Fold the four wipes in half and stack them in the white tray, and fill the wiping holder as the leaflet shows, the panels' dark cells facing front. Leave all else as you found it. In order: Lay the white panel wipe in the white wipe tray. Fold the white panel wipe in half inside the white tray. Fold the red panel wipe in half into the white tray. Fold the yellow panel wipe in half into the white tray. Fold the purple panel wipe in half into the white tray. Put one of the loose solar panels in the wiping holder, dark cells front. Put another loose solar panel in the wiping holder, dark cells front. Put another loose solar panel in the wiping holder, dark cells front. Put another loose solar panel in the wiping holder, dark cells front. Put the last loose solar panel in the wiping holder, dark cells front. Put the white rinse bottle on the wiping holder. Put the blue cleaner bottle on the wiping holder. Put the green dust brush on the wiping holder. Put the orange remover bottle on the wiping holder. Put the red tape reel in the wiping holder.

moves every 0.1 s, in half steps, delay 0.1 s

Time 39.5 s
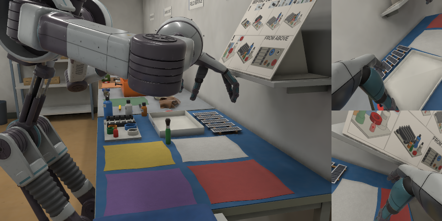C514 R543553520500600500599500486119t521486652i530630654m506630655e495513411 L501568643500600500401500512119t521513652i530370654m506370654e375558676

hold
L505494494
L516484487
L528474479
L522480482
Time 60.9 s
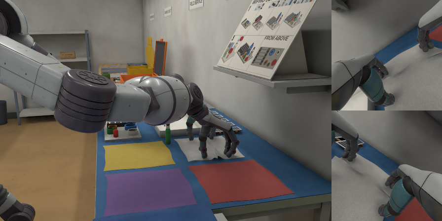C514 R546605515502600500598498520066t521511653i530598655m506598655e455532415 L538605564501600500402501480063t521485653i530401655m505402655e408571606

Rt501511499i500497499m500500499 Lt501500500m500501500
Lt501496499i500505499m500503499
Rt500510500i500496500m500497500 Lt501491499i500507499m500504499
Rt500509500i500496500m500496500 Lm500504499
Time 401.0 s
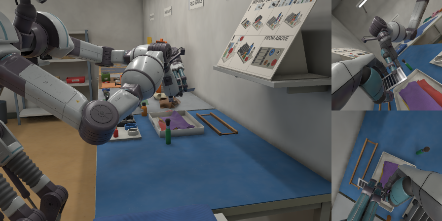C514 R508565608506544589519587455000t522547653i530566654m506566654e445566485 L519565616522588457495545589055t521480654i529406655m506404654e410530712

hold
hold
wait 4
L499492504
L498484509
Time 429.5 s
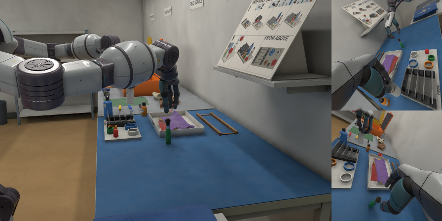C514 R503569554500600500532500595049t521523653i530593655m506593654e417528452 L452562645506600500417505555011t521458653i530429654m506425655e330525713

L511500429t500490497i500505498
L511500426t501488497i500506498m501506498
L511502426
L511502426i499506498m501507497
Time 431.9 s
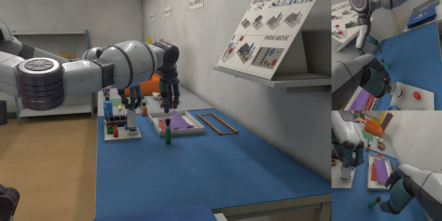C514 R503569554500600500532500595049t521523653i530593655m506593654e417528452 L461574578506600500417505555010t522457653i530429654m505425655e371548684

L500508500i499503499
L500504500
Lt500492498
Li500504499m501506498
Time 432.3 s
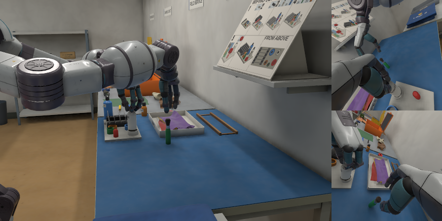C514 R503569554500600500532500595049t521523653i530593655m506593654e417528452 L461576578507600500417505555011t521458653i530429654m505426655e370549684

Lt500491498
L500500500
L500504500
L502506501t500494498i500502499m501505497
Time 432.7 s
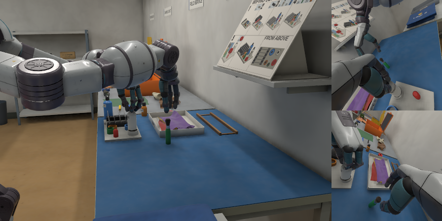C514 R503569554500600500532500595049t521523653i530593655m506593654e417528452 L461576578507600500417506555010t521458653i530429654m505425655e370549684

L503508500t500496499i500501500m501504498
L503506500t499497499i499500500
Lt499495499m500505498
Li500501499m500504498
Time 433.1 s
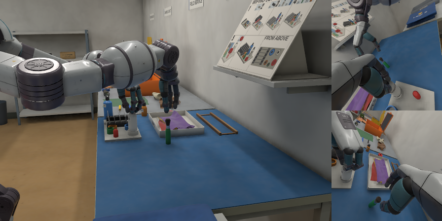C514 R503569554500600500532500595049t521523653i530593655m506593654e417528452 L462577578507600500417505555011t521458653i530429654m506425655e370550684

hold
hold
L497500500t500494498m500505498
Lt500493498i499503500
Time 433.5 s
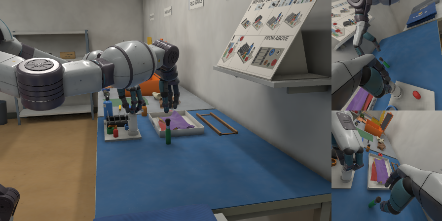C514 R503569554500600500532500595049t521523653i530593655m506593654e417528452 L462577578507600500417505555011t521458653i530428654m506425655e370550684

L499502502i499503499
L499504502t500492498i500504499m501506498
L500506500t500493498
L500506500i500503499
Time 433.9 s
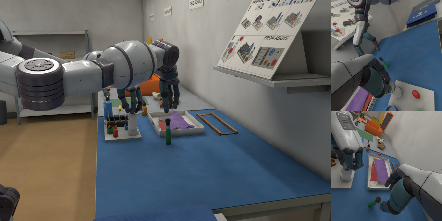C514 R503569554500600500532500595049t521523653i530593655m506593654e417528452 L461578579507600500417505555011t521458653i530428654m505425655e370550684

L500506500m501505498
L500504500t499494498i499502499
hold
L500500500
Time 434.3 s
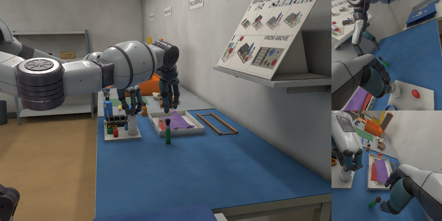C514 R503569554500600500532500595049t521523653i530593655m506593654e417528452 L461579578507600500417505555011t521458653i530429654m506426655e369550684

Lt500492497i500503499m500506497
Lt500490497i500504499
Lt500489497i500505499
L498500499t500486496i500506498m501507497
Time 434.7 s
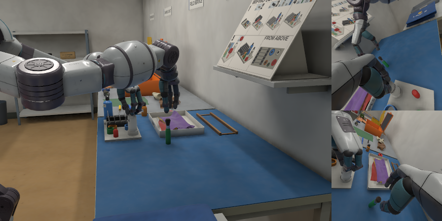C514 R503569554500600500532500595049t521523653i530593655m506593654e417528452 L461580578507600500417506555010t522458653i530429654m505426655e369550684

L498504499i500507498
L500506500t500487496i499506498
L500508500t500488497i499505499
L500508500t500489497i499504498m500507497
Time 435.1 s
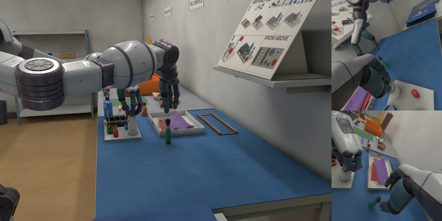C514 R503569554500600500532500595049t521523653i530593655m506593654e417528452 L461581578507600500417506555010t521458653i530429654m506426655e369551684

L500508500
L500508500t500491498i500503499m500506498
L500508500i500503499
L500508500
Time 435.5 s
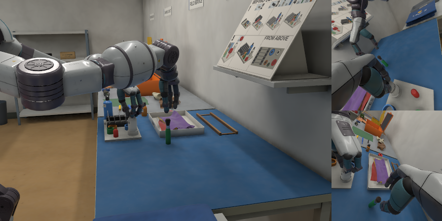C514 R503569554500600500532500595049t521523653i530593655m506593654e417528452 L461582578507600500417506555010t521457653i530429654m505426655e369552684

Lt499493498i500503499m501505498
Lt499494498i500502500
Lt499495498
Li500501499
hold
Lt500492498i500503499m500506498
L499504502t500487496i499506498m501507497
L499500502t500485496i499507498m501508497
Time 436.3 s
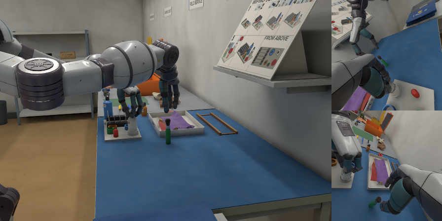C514 R503569554500600500532500595049t521523653i530593655m506593654e417528452 L461582578507600500417506555010t522458653i530429654m505426655e368552684

L500496500
L500494500
L500494500t500487496i500506498m500508497
Lt500490497i500505499m500507497
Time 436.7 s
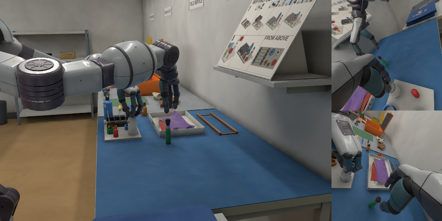C514 R503569554500600500532500595049t521523653i530593655m506593654e417528452 L461582578507600500417506555010t522457653i530429654m506425655e369552684

Lt499492497i500504499m501506497
Lt499493498i499503499
L500500500t499495498i499501499
L500504500t499494498
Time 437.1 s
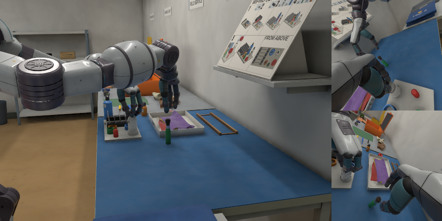C514 R503569554500600500532500595049t521523653i530593655m506593654e417528452 L461581578507600500417506555011t521458653i530429654m506425655e369551684

L500506500t500492498i500502499
Lt500488497i500505499m500507497
Lt500485496i500506498m500508497
Li500507498
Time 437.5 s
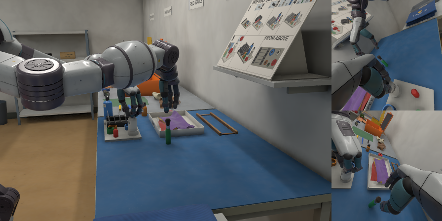C514 R503569554500600500532500595049t521523653i530593655m506593654e417528452 L461582578507600500417506555010t521457653i530429654m505426655e369552684

Lt500488496i500505498m501507497
L500502500t500492498i499503499m501505498
Lt500497499i500501499m500502499
Lt500501500i500499500m499500500
Lm500499500
Lt500501500i500499500
Li500499500m500499500
Lt500503500i500496500m500497500
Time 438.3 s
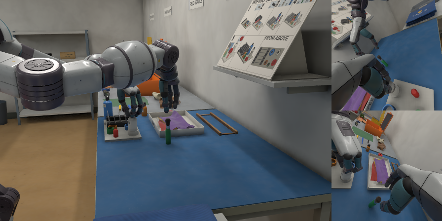C514 R503569554500600500532500595049t521523653i530593655m506593654e417528452 L461582578507600500417505555013t522459653i530428654m505424655e369552684

Lt500507500i500491500m500493499
Lt500510500i499488500m501491499
Lt500511500i499488501m501490500
Lt500509500i500491500m500493500
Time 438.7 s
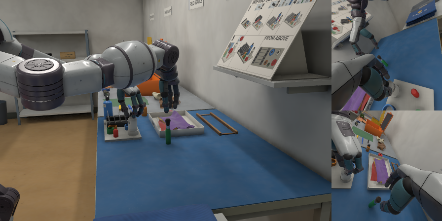C514 R503569554500600500532500595049t521523653i530593655m506593654e417528452 L461582578507600500417505555031t521467653i530417654m505415654e369552684

Li500495500m500496500
hold
hold
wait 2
L500492500
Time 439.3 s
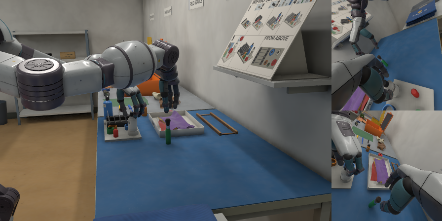C514 R503569554500600500532500595049t521523653i530593655m506593654e417528452 L461582578507600500417505555044t521474653i530410654m506410654e368552684

L500484500
L500472500
L500466500
L500460500
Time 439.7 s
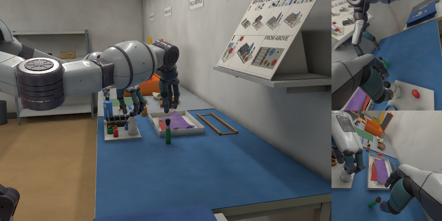C514 R503569554500600500532500595049t521523653i530593655m506593654e417528452 L461578578507600500417506555044t521474653i530410654m506410654e369551684

L500462500
L500470500e510480503
L500478500
L500488500
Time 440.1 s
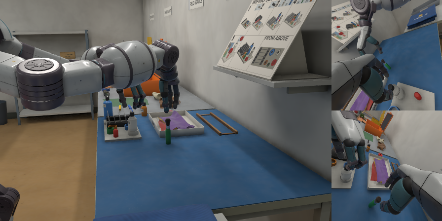C514 R503569554500600500532500595049t521523653i530593655m506593654e417528452 L461571578507600500417506555044t521474653i530410654m506410654e372546684

hold
hold
hold
L494496513
L486494530
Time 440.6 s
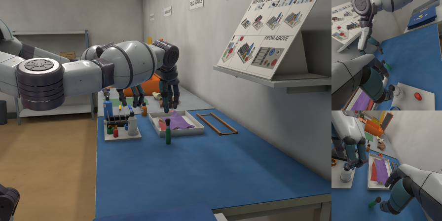C514 R503569554500600500532500595049t521523653i530593655m506593654e417528452 L461570579507600500417505555044t521474653i530410654m506410654e372546684

L477490548
L468490562
L463492571500502503500
L464494576
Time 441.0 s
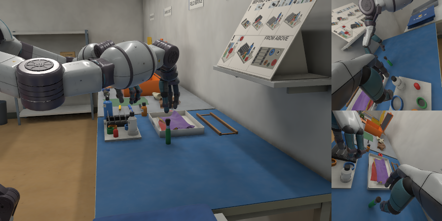C514 R503569554500600500532500595049t521523653i530593655m506593654e417528452 L455568591507600500417505556044t521474653i530410654m506410654e361542694

L460496581
L456498586
L454500586e411454556
L454500586
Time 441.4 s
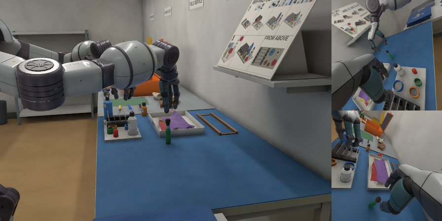C514 R503569554500600500532500595049t521523653i530593655m506593654e417528452 L446568609506600500417505556044t521474653i530410654m506410654e343535706

L456500586
L455502587
L455500587
L455498587
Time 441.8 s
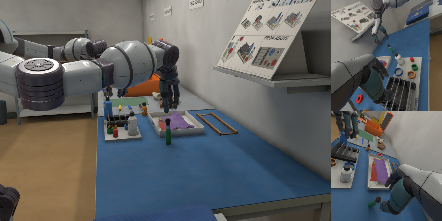C514 R503569554500600500532500595049t521523653i530593655m506593654e417528452 L437568625506600501417505556044t521474653i530410654m506410654e329526713

L454500586499498502500
L456500583
L461502574
L468506562
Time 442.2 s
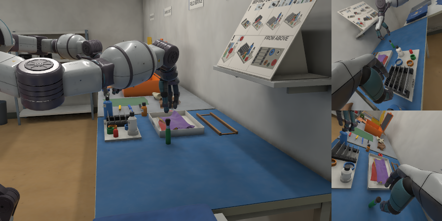C514 R503569554500600500532500595049t521523653i530593655m506593654e417528452 L427567645506600500417505555044t521474653i530410654m506410654e305508719

L475510547
L481512533
L483512527
L483512525
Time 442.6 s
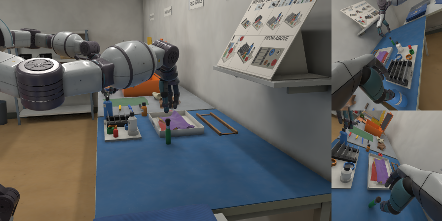C514 R503569554500600500532500595049t521523653i530593655m506593654e417528452 L422570653506600500417505555044t521474653i530410654m506410654e298500719

L485510521
L490508515
L495504509
hold
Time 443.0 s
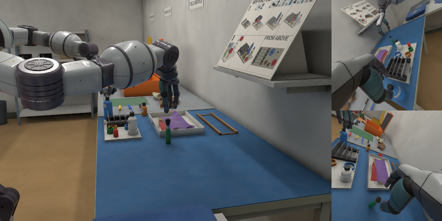C514 R503569554500600500532500595049t521523653i530593655m506593654e417528452 L420571657506600500417505555044t521474653i530410654m506410654e295497719

hold
L500506500
L499512502
L499520502
L497524503
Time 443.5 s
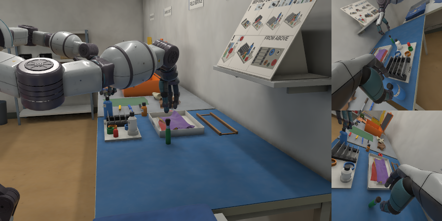C514 R503569554500600500532500595049t521523653i530593655m506593654e417528452 L420573657506600500417505555044t521474653i530410654m506410654e295497719

L497528503
L499526504
L500522503
L499516502
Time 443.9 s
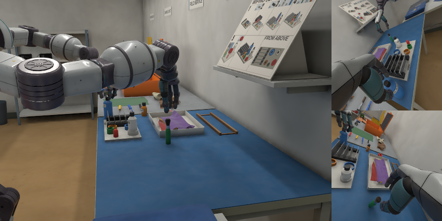C514 R503569554500600500532500595049t521523653i530593655m506593654e417528452 L419579658506600500417505555044t521474653i530410654m506410654e296498719

L497508500
hold
hold
hold
